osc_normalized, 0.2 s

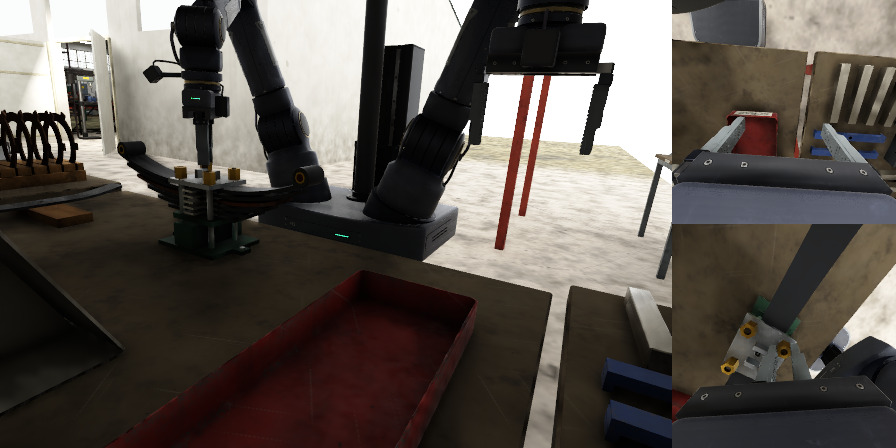R 392 -123 155, 0 -1 -100, -80 -60 1, 18. L 377 423 234, 0 0 -100, 0 100 0, 110. Base. Camera 914 484 258, -82 -49 -28, -53 85 5

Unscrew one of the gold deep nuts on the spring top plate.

[-0.001, 0.000, 0.000, -0.004, -0.012, 0.674, 0.78, 0.000, 0.000, 0.000, 0.000, 0.000, 0.000, -1.00, 0.000, 0.000, 0.000]
